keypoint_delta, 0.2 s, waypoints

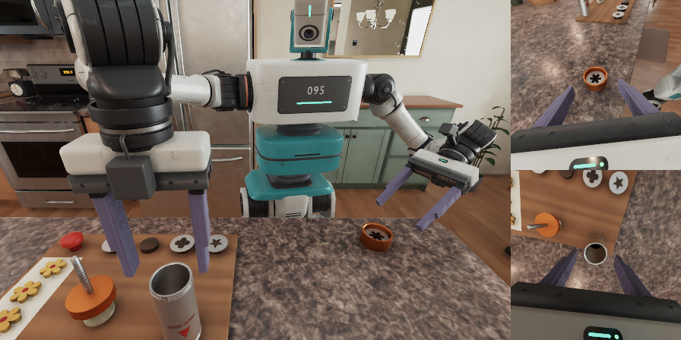R -113 244 224, 0 100 0, 100 0 7, 80. L 342 344 465, -71 61 -35, -44 0 90, 94. Base. Camera 411, 0 45 89, 100 0 0

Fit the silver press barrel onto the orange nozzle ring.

R500501500 L491507495 B500500500
